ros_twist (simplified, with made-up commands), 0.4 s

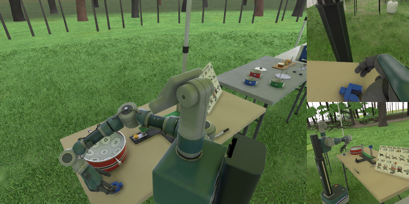R 391 38 60, -33 -56 -76, -86 51 0, 67, tips 15 5 124, 24 88 126, 7 88 126, -10 40 66, -21 39 60. Base. Camera -68 392 822, 45 -73 -52, -85 -52 -1

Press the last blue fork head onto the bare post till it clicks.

twist: {linear: {x: -0.017, y: -0.006, z: -0.074}, angular: {x: 0.02, y: -0.01, z: 0.05}}
gripper: {position: 0.052}
thumb: {thumb_x: 0.000, thumb_y: 0.015, thumb_z: 0.000}
index: {index_x: 0.000, index_y: -0.016, index_z: 0.000}
middle: {middle_x: 0.000, middle_y: -0.015, middle_z: 0.000}
ring: {ring_x: 0.000, ring_y: 0.000, ring_z: 0.000}
little: {little_x: 0.000, little_y: 0.000, little_z: 0.000}
cmd_vel: {linear: {x: 0.000, y: 0.000}, angular: {z: 0.000}}
